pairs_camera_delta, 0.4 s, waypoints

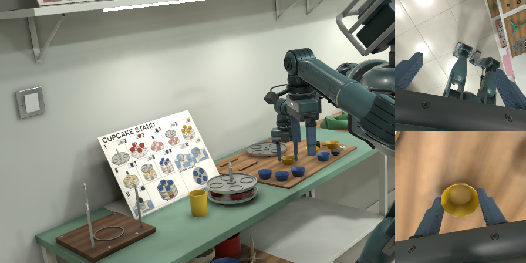R 359 104 2014, 12 96 25, 96 -5 -26, 52. L 269 31 1283, 10 96 26, -12 -24 96, 110. Base. Camera 689, -10 -96 -26

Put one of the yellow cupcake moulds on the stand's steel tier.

R: position x=-25 y=-58 z=-47 rotation rx=+0.0 ry=-1.4 rz=+0.0 grip=-6 | base forward=+0 left=+0 turn_left=+0.0
